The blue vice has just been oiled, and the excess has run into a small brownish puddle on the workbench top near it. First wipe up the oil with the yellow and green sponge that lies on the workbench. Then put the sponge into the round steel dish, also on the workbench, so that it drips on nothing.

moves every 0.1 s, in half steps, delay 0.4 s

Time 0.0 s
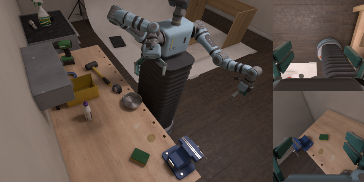C546 R524638408493560421406523526120e479602489 L689718451500600500414500450120e660673501

hold
R499498498
R497494490497500499500
R492488477494498497500
R485482460490496494500
R477478444485498492500
R465478432481500490500
R453482421481504490500
R439494413481508490500
R430514408484514491500
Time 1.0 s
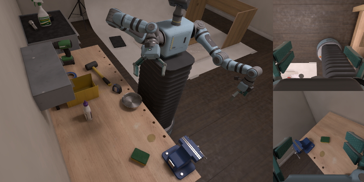C546 R522635403495557418406526524120e476607486 L689718451500600500414500450120e660673501

R423542405489518492500
R424576407495522496500e525638432
R434610413504524498500e543650429
R454642423514522501500e565642435
R479668436523520505500
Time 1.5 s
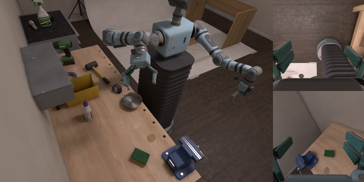C546 R507635380496545411411539523120e471636470 L689718451500600500414500450120e660673501

R509684454530516509500
R538684473533510511500
R561678492536504512500
R578662505537498514500
R586644517537492514500
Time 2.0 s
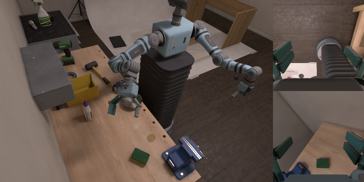C546 R494669359483555418416535541120e488671454 L689718450500600500414500450120e660674501

R585616522532490512500
R577590524526490511500
R560562522520490507500
R538538516514494504500
R518518508505496502500
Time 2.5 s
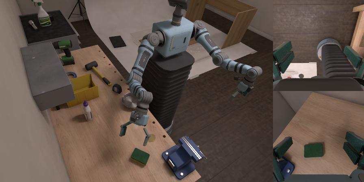C546 R512712358477576439412511547120e514688449 L689718450500600500414500450120e659673501

R506506503503498501500
hold
hold
hold
R496520493
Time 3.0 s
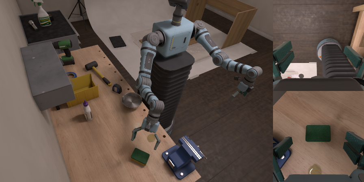C546 R523724362476582448409500542120e522691449 L689718451500600500414500450120e660673501

R491542484500502500500
R488564474500504500500
R488570470
R488564474497502499500
R492548481497500499462
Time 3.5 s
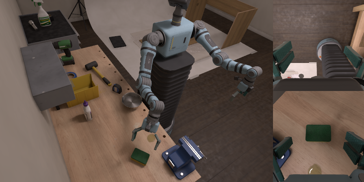C546 R523725362476582448409500542120e523691448 L689718451500600500414500450120e660673501

R495528491
R499508498
hold
hold
hold
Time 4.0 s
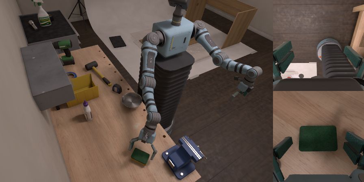C546 R520742355475582449410500544120e529685444 L689718450500600500414500450120e660673501

hold
hold
hold
R500500500 L500498500
R500490500e502488499 L500490500e500490500
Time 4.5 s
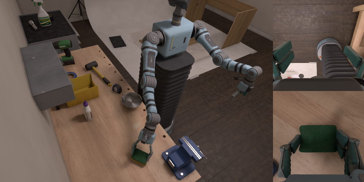C546 R520742355475582448410500544084e530685444 L689718451500600500414500450120e660673501

R500474500e502472499 L500474500e500474500
R499458498e500458500 L500456500e500458500
R498450501e498458501 L500448500e500452500
R499448503e496460502 L498448501e500452500
R499454503e499458503 L499456503e500456500
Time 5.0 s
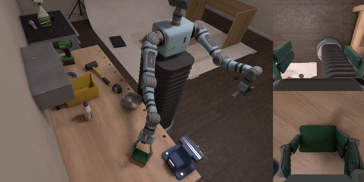C546 R520741355475582448410500544083e529683444 L689716451500600500414500450120e660671501

R501466502e504456500 L501468502e498462501
R500480500e506464499 L500482500e499472503
hold
hold
hold
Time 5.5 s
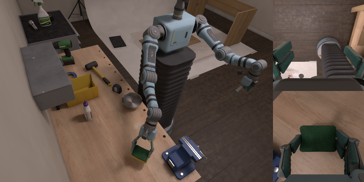C546 R519728355475582448410500544083e529671444 L689703451500600500414500450120e660659501

hold
R512508518
R527520542500502500500
R541534567
R547542582500504500500
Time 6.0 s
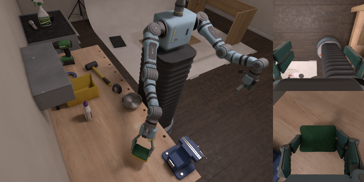C546 R520727355475582448410500544083e530669444 L689702451500600500414500450120e659658501

R548548581500504500500
R542550568
R526544543
R515538528
R517522536
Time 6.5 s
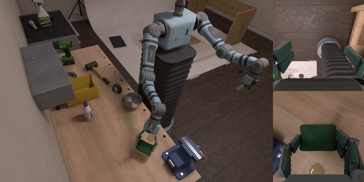C546 R527733367474582448411500545083e527684455 L689702451500600500414500450120e659658501

R527508554
R531504565
R533502569
R531502565503502501500
R524504553
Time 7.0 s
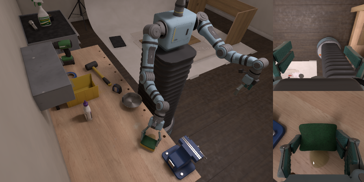C546 R535743380474581448411500546084e529695468 L689702450500600500414500450120e659658501

R501504515
R482504480
R470504453
R467502438
R465502432
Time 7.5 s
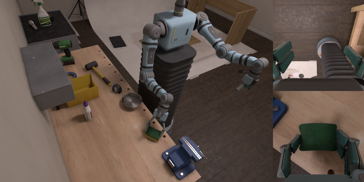C546 R543743395473581449412500547083e530700477 L689702451500600500414500450120e659658501

R470500441
R488500474
R508500511
R525500541
R532502562
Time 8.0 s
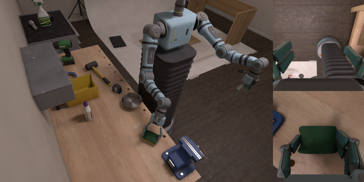C546 R536743384473582450412500547084e529695468 L689702451500600500414500450120e659658501

R535502569
R530500568
R513484561
R489468556
R467458566
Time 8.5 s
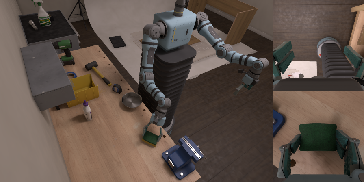C546 R539743389473582449412500547083e529698474 L689702451500600500414500450120e659658501

R453458578
R454466570
R464476556
R480486531
hold
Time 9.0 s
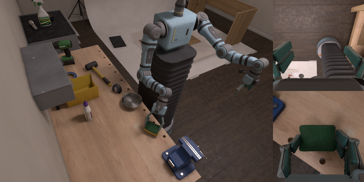C546 R539737404473582449411500546083e524702483 L689702451500600500414500450120e660658501

hold
hold
hold
R482494521504502498500
R464488542509504495500
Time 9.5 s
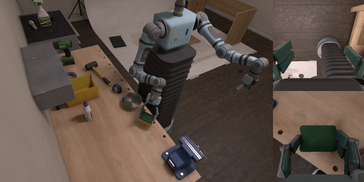C546 R532731415473582449412500547083e512701490 L689702451500600500414500450120e659658501

R444482560512508493500
R433480573518512490500
R433484577519520490500
R439488576518528490500
R453492564516534491500
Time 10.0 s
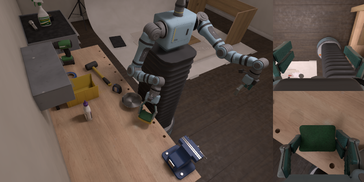C546 R529730419474584452412500548083e506699491 L689702451500600500414500450120e660658501

R467496552513534495500
R476500545511536494500
R481500540509536495500
R483500536505534497500
R484502534504532498500
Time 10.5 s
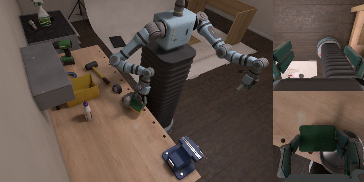C546 R514727438474591467423501564083e477676487 L689702451500600500414500450120e660658501

R488502532502532499500
R489502531502534499500
R491502530502534499500
R490506528502530499500
R492522523503522501500
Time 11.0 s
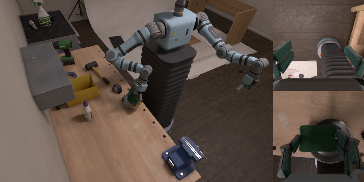C546 R509727449469593481448500586083e472667485 L689702451500600500414500450120e659658501

R492540518501514502500
R495546512499508503500
R498542508
R500526504
hold
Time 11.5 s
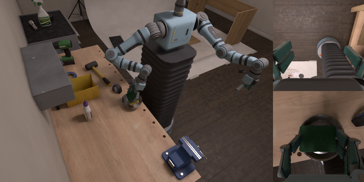C546 R507729455467594490471500596083e472669487 L689702451500600500414500450120e659658501

R500502500
hold
R499500498500500500518
hold
hold
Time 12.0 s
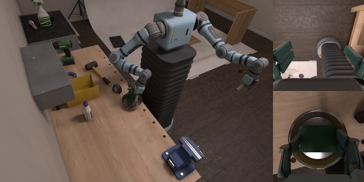C546 R506738457465593491474500597083e477679496 L689702451500600500414500450120e659658501

hold
R500496500
R500480500500502500500
R502460499501504497503
R503450494
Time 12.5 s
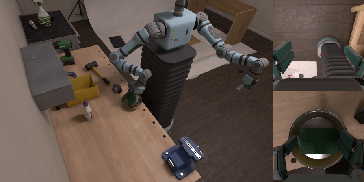C546 R506738457465593491474500597101e477679496 L689702451500600500414500450120e659658501

R503450489502500499506
R507466483502488499500
R508482477502478499503
R512492471500470500500
R512494468498466501500
